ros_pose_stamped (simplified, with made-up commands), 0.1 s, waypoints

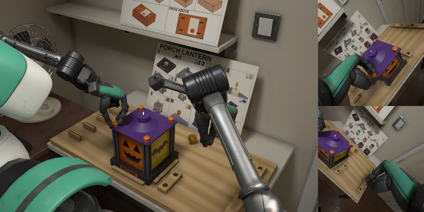R 412 -252 1116, 0 1 -100, 98 20 0, 0, tips 15 40 123, 24 48 125, 6 48 124, -10 42 61, -21 40 54. L 444 71 1027, 0 1 -100, -94 35 1, 15, tips 14 -30 124, 24 -60 125, 6 -61 125, -10 -40 62, -22 -39 57. Base. Camera -119 -508 1556, 69 51 -52, 59 -81 0
right_pose: {position: {x: 0.4119, y: -0.2515, z: 1.1159}, orientation: {x: -0.634, y: -0.773, z: -0.003, w: 0.003}}
right_gripper: {position: 0.0000}
right_thumb: {thumb_x: 0.0151, thumb_y: 0.0399, thumb_z: 0.1234}
right_index: {index_x: 0.0238, index_y: 0.0480, index_z: 0.1249}
right_middle: {middle_x: 0.0064, middle_y: 0.0485, middle_z: 0.1243}
right_ring: {ring_x: -0.0099, ring_y: 0.0416, ring_z: 0.0606}
right_little: {little_x: -0.0213, little_y: 0.0405, little_z: 0.0544}
left_pose: {position: {x: 0.4437, y: 0.0707, z: 1.0274}, orientation: {x: 0.568, y: -0.823, z: -0.003, w: 0.000}}
left_gripper: {position: 0.0151}
left_thumb: {thumb_x: 0.0142, thumb_y: -0.0303, thumb_z: 0.1244}
left_index: {index_x: 0.0236, index_y: -0.0598, index_z: 0.1252}
left_middle: {middle_x: 0.0057, middle_y: -0.0610, middle_z: 0.1252}
left_ring: {ring_x: -0.0098, ring_y: -0.0397, ring_z: 0.0625}
left_little: {little_x: -0.0219, little_y: -0.0389, little_z: 0.0568}
base: {forward: 0.0000, left: 0.0000, turn_left: 0.000}

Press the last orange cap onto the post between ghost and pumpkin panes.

right_pose: {position: {x: 0.4128, y: -0.2507, z: 1.1158}, orientation: {x: -0.636, y: -0.771, z: -0.004, w: 0.002}}
right_thumb: {thumb_x: 0.0141, thumb_y: 0.0425, thumb_z: 0.1228}
right_index: {index_x: 0.0243, index_y: 0.0501, index_z: 0.1249}
right_middle: {middle_x: 0.0061, middle_y: 0.0485, middle_z: 0.1247}
right_ring: {ring_x: -0.0099, ring_y: 0.0419, ring_z: 0.0599}
right_little: {little_x: -0.0210, little_y: 0.0404, little_z: 0.0539}
left_pose: {position: {x: 0.4439, y: 0.0707, z: 1.0204}, orientation: {x: 0.565, y: -0.825, z: 0.001, w: -0.001}}
left_gripper: {position: 0.0199}
left_thumb: {thumb_x: 0.0152, thumb_y: -0.0295, thumb_z: 0.1245}
left_index: {index_x: 0.0237, index_y: -0.0648, index_z: 0.1253}
left_middle: {middle_x: 0.0067, middle_y: -0.0647, middle_z: 0.1252}
left_ring: {ring_x: -0.0098, ring_y: -0.0397, ring_z: 0.0660}
left_little: {little_x: -0.0213, little_y: -0.0389, little_z: 0.0578}
base: {forward: -0.0003, left: 0.0001, turn_left: -0.001}
